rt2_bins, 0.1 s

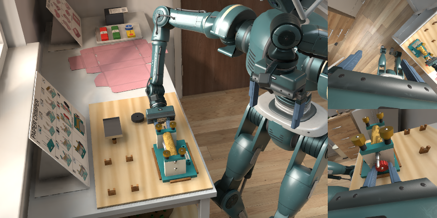R 323 -295 48, 45 78 -43, 86 -50 0, 32. L 405 217 478, 0 0 -100, 0 -100 0, 110. Base. Camera 1102 657 1065, -51 -63 -58, -75 66 -4

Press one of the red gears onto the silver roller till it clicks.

0 128 128 128 128 128 128 206 128 128 128 128 128 128 0 128 128 128
